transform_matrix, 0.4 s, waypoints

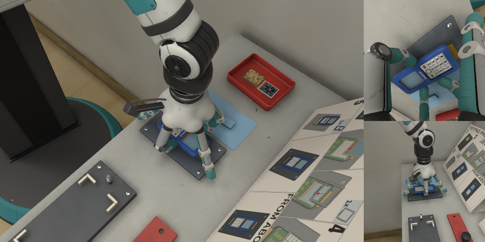R 546 253 30, 0 0 -100, -20 98 0, 50, tips 0 -34 135, 97 -31 142, 19 26 134, -20 26 134, -98 -32 141. Camera 821 29 658, -41 32 -85, 59 81 2
matrix: -0.980 -0.197 -0.001 0.546 -0.197 0.980 0.000 0.253 0.001 0.000 -1.000 0.030; gripper: 0.050; thumb: 0.000 -0.034 0.135; index: 0.097 -0.031 0.142; middle: 0.019 0.026 0.134; ring: -0.020 0.026 0.134; little: -0.098 -0.032 0.141

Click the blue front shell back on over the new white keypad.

matrix: -0.980 -0.199 0.001 0.546 -0.199 0.980 -0.002 0.253 -0.001 -0.002 -1.000 0.029; gripper: 0.053; thumb: 0.000 -0.035 0.136; index: 0.098 -0.031 0.142; middle: 0.020 0.027 0.135; ring: -0.021 0.028 0.136; little: -0.100 -0.032 0.141
